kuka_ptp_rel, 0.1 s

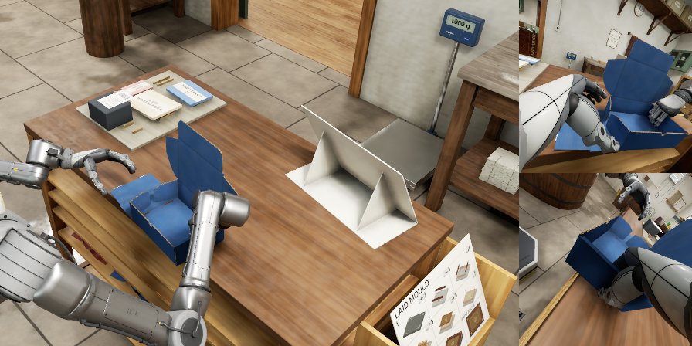R joints 31 26 -24 100 66 -89 -50, 599 -125 23, 7 0 -100, -5 100 0, 3, tips 17 41 133, 24 62 135, 6 60 133, -11 58 131. L joints 5 60 -39 119 10 -6 98, 540 194 109, 15 -85 -50, -97 -4 -22, 91, tips 10 3 134, 25 -105 135, 7 -105 135, -11 -105 131. Torso joints 794. Base. Camera -127 -976 1189, 58 52 -63, 69 -72 5

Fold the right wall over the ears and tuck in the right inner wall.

R: PTP_REL {A1 0.59, A2 0.14, A3 -0.17, A4 -0.80, A5 0.97, A6 -0.56, A7 -1.25}
R: GRIP(0.0)
R: SET_middle({middle_x 0.6, middle_y -1.2, middle_z -1.1})
L: GRIP(90.8)
